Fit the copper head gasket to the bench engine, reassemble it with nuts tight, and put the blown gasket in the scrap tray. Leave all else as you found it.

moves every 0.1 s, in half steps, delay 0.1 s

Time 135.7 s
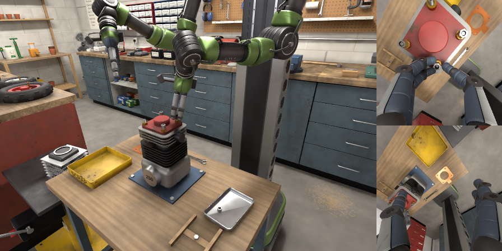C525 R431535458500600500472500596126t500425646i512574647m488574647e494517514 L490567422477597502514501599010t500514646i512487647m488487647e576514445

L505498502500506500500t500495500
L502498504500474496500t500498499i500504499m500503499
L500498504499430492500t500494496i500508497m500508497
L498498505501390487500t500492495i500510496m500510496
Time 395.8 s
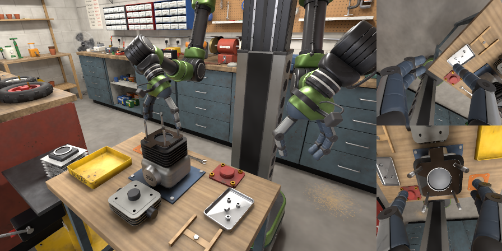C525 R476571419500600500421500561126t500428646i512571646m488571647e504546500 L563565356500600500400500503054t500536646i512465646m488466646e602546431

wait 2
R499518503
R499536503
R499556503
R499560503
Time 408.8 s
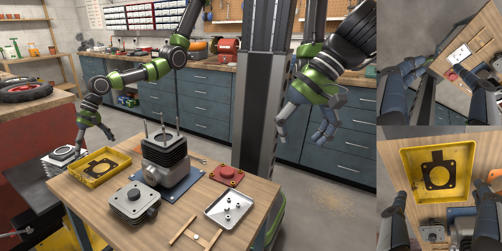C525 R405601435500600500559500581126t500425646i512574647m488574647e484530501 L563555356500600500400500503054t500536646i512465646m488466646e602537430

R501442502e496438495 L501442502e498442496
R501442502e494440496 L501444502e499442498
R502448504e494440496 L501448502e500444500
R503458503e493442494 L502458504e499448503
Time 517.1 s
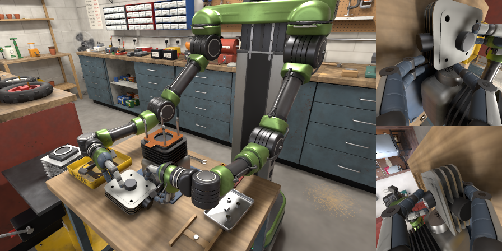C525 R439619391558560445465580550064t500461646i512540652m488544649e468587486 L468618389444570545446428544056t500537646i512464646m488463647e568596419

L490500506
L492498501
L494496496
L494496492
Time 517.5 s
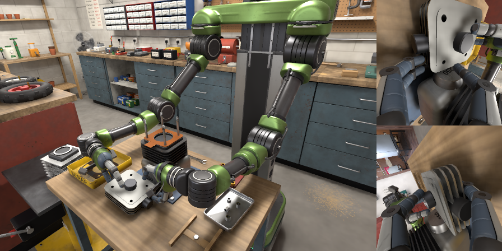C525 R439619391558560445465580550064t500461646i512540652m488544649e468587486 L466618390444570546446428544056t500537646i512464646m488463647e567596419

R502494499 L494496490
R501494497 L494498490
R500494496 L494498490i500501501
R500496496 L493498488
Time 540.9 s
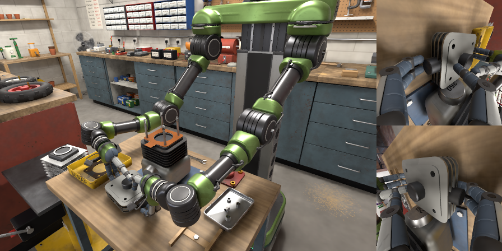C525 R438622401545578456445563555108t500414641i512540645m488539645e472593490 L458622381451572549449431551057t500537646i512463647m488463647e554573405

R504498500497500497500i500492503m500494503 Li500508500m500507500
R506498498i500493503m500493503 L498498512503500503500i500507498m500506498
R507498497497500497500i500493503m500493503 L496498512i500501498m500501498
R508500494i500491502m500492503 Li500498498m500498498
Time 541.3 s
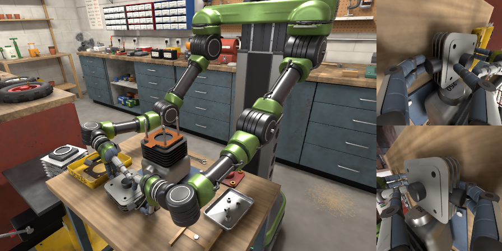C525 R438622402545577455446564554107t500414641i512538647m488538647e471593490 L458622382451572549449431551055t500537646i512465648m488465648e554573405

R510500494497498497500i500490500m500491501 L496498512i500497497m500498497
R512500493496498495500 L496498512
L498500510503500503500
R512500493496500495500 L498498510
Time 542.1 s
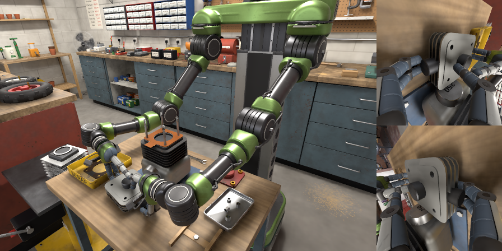C525 R438622402548574453448567553104t500414641i512536648m488536648e471593491 L457622382450571550449430550061t500537646i512459644m488459644e553572405

Ri500502497m500504497
Ri500503497m500505497
Ri500499498m500502498
R507500497i500495501m500498500 L501498508
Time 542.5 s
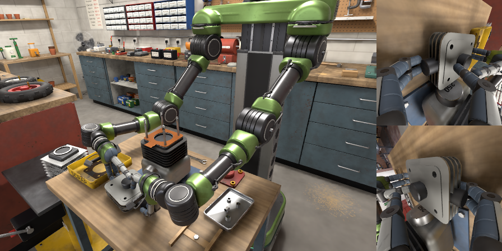C525 R439622401548574453448567552108t500414641i512540645m488539645e471593490 L457622383450571549450430550061t500537646i512459644m488459644e553572406

Ri500492502m500494502
L501496508
L501494508
hold
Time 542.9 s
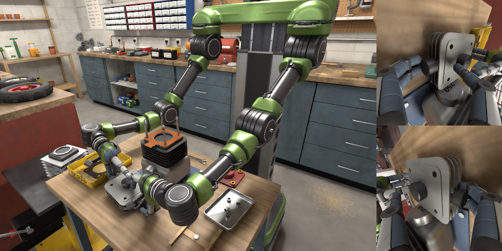C525 R438622401548574453448567552107t500414641i512539645m488539646e471593490 L457622383450571550450430550061t500537646i512458644m488458644e553572406

L499492509
hold
L499490509
hold
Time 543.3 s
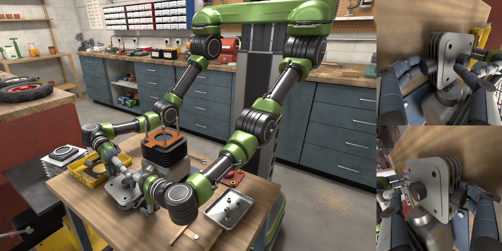C525 R438622401548574453448567552107t500414641i512538646m488538646e471593490 L457621383450571550450430550063t500537646i512456644m488456644e553573406

L499490509
hold
hold
hold
R507498497 L502496506
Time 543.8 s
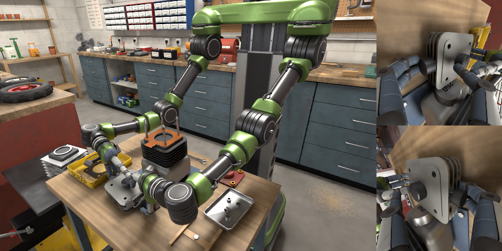C525 R438622401548574453448567552107t500414641i512538646m488538646e471593490 L457621383450571550450429550065t500537646i512454645m488454645e553573406

R506498498 L505500502
R504498500 L508502499
L511502495500500500500
R504498500 L513502495
L514500492497500499500
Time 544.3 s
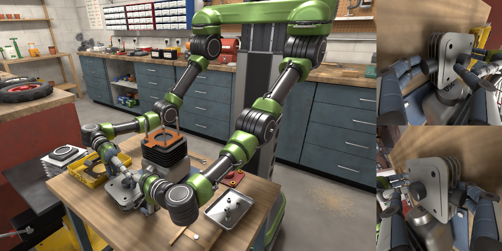C525 R438622402548574452448568552106t500414641i512537646m488537646e471593491 L457621382450571550450429550061t500537646i512458645m488458645e553572406

R506498498i500499501m500499501 L516498491i500502501m500503501
R507498497i500499501m500499501 L518498490497500499500i500504501m500504501
R510498494i500498501 L518498490
R512498493m500498500 L517498489
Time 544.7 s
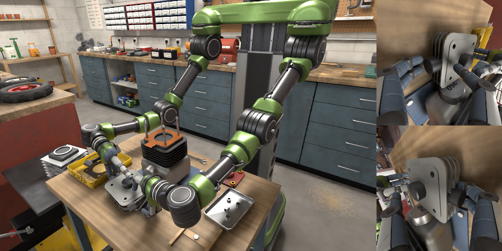C525 R438622401548574452448568552106t500414641i512537647m488537647e471593491 L459622381450572549449430551058t500537646i512462645m488462645e554573405

R514500492i500495500m500496500 L515496489
R514500492m500495499 L516496491
R514500492 L513496495
hold
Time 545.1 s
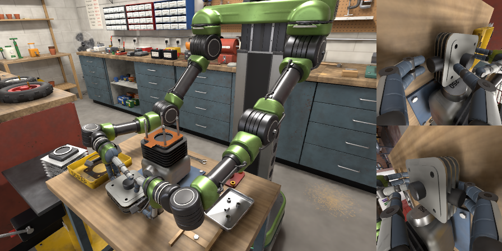C525 R439622401548574452448568552105t500414641i512536647m488536647e472593490 L461622379451572549449431551055t500537646i512464645m488464645e555573404

R511498495
hold
R504498500501500502500
R500498504
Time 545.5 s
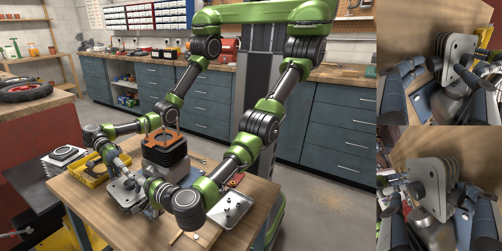C525 R440622400548574452448568552104t500414641i512536647m488535646e472593490 L462622378451572549449431551055t500537646i512464645m488464645e555573404

R497498508504500505500
R493498509508500508500i500501499m500502500
R492498512511500511500i500503499m500505501
R490498513512500512500i500504499m500506501
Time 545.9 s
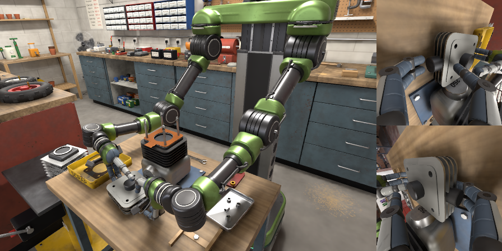C525 R440622400547575454446566553103t500414641i512535647m488534646e472593490 L462622378451572549449431551055t500537646i512464645m488464645e555573404

R492500512514500514500i500503499
R491502510515500515500i500501499
R491500510514500514500i500498500m500502500
R493498509512500512500i500496501m500501500
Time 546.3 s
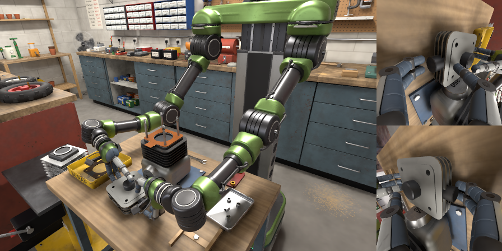C525 R438623402541582459442558558107t500414641i512539646m488537647e472593490 L462622378451572549449431551055t500537646i512464645m488464645e555573404

R493490509508500508500i500497501m500500499
R495484509i500499501m500498500
R497474508499500498500
R499466507493500494500m500499500
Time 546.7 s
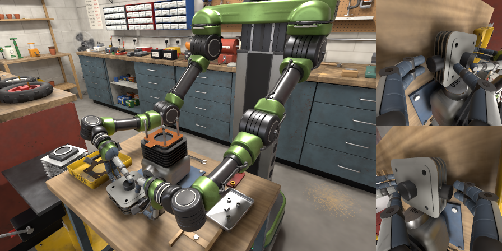C525 R436622404536586464439551560105t500414641i512536647m488537646e472593489 L462622378451572549449431551055t500537646i512464645m488464645e555573404

R500458504489500489500
R501456502486500486500
R504462498485500485500
R507470495482500484500
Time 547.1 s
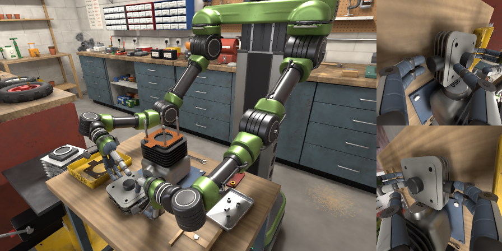C525 R436616404540582460442557558105t500414641i512536647m488536647e471592490 L462622378451572549449431551055t500537646i512464645m488464645e555573404

R508484494485500485500
R508492494488500488500
R508498494i500497499m500498500
Ri500494499m500496500
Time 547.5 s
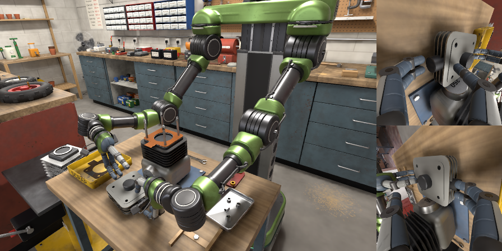C525 R436613404547575453447566553107t500414641i512539647m488538647e470592491 L461622378451572549449431551055t500537646i512464645m488464645e555573404

Ri500492498m500494500
Ri500490498m500492500
Ri500490499m500492500
Ri500491500
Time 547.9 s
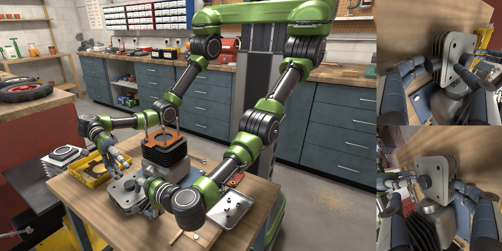C525 R437613403548574453448567552104t500414641i512536646m488536647e470592491 L462622378451572549449431551056t500537646i512464646m488464646e555573404

R506498498497500499500 L504496500i500502500m500502500
R505498496495504498500 L502498499497500499500i500504501m500504501
R507498495i500506501m500505500 L499498498i500505501m500506501
R505498496i500508501m500506500 L498500501i500505501
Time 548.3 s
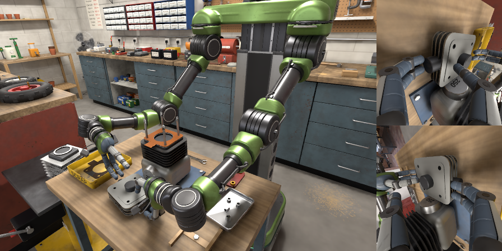C525 R437612403548573452448568552098t500414641i512529646m488531647e470592491 L462622378451572549449431551056t500537646i512464646m488464646e555572404

R504498498 L495498504
R504500498i500502500 L495498509
L494496511500500500500
R504500498 L496496512
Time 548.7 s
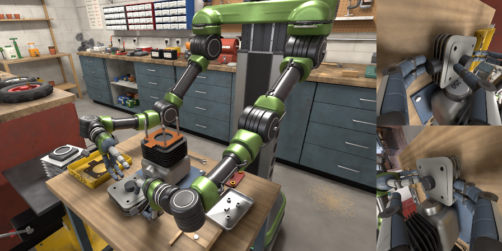C525 R438612402548572450449569552105t500414641i512536647m488536647e471593491 L461622377451573548448432552054t500537646i512466647m488466647e554569402

L496496512
R506498498 L496496512
L496496512
R506498498i500499500m500499500 L495496513
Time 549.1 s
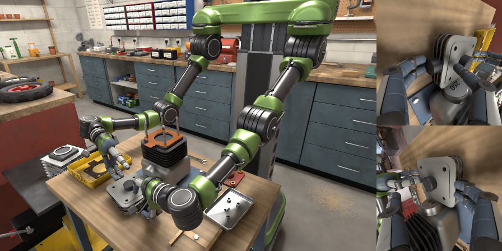C525 R438613402548572450449569552105t500414641i512537647m488537647e471593491 L460622378452573548448432552054t500537646i512466647m488466647e553569403

R507500497 L495496515
R509500496i500496499m500497499 L494496516
R508500494i500495499m500496500 L494496518m500506500
R508500494i500493499m500494500 L492496518i500506500
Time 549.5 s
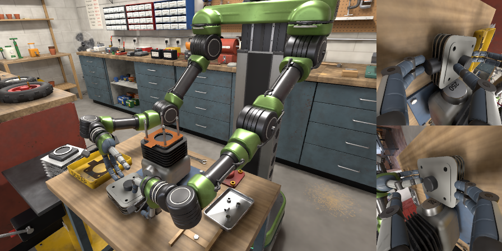C525 R438613401548573451449569552106t500414641i512538647m488538647e471593491 L459622379452574548448432552056t500537646i512464647m488463647e553569403

R510500494499500498500i500491499m500492500 L492496518i501507500m500509500
L491498521i501508501
R510500494 L491498521
Ri500497500m500497500 L490498524
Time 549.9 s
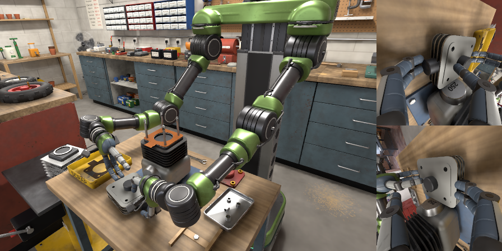C525 R438613401547573451449568553107t500414641i512538646m488538646e471593491 L459622379452574547447433552059t500537646i512461648m488460647e553570404

R512500493i500495501m500495500
Ri500493501m500493500 L492500523
Ri500489501m500489500
Ri500487500m500487499 L493500520
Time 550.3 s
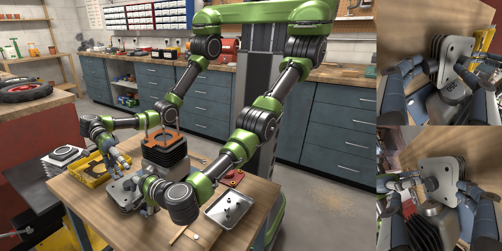C525 R438612401547574451449568553109t500414641i512541647m488541647e471593491 L458621380452574547447433553060t500537646i512460648m488459647e553570405

Ri500486499m500486499
hold
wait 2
L495498519
R513504490 L495496519
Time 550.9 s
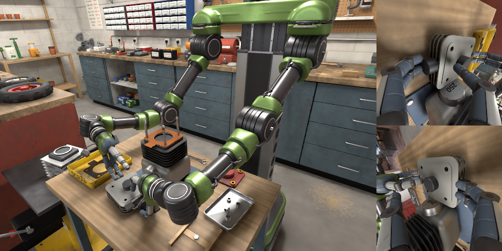C525 R438612402546574451449567553108t500414641i512540647m488539647e471593491 L458621380452575546447433553060t500537646i512460648m488459647e553570405

R513506490 L495494519
R516508491 L495492519
R516508491 L497492519500500506500
R516508491 L497490519498500510500
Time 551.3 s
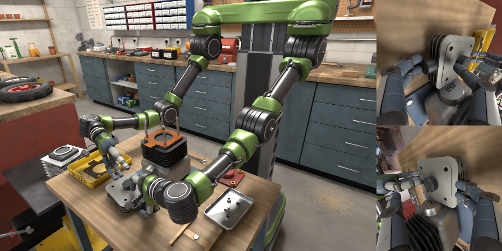C525 R437612402546574451449567553108t500414641i512539647m488539646e471593491 L458621380452575547447433553062t500537646i512458649m488458647e553571405

Ri500496500m500496501 L497492519495502513500
Ri500494500m500494501 L497490519494502516500
Ri500493500m500492501 L499492518492502516500
Ri500490501m500489501 L498494516492500518500
